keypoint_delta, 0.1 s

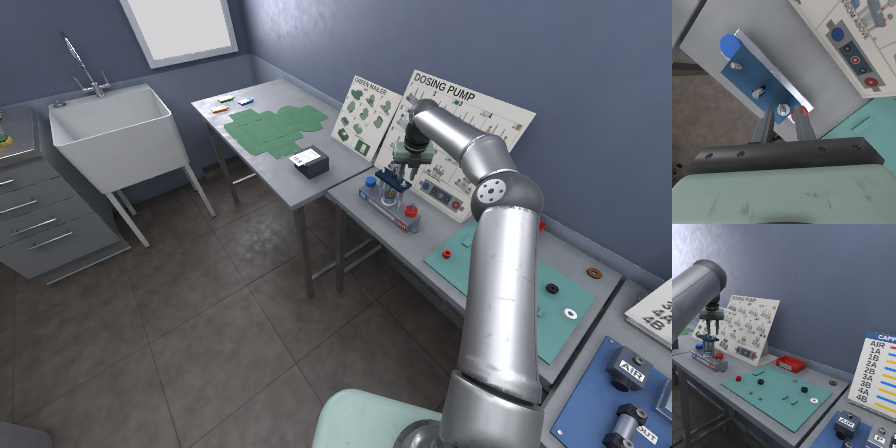R 229 548 711, 0 99 14, 100 0 -2, 28. Base. Camera 729, 0 74 67, 100 0 0

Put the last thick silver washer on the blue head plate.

R520484488500500502500500502 B500500500
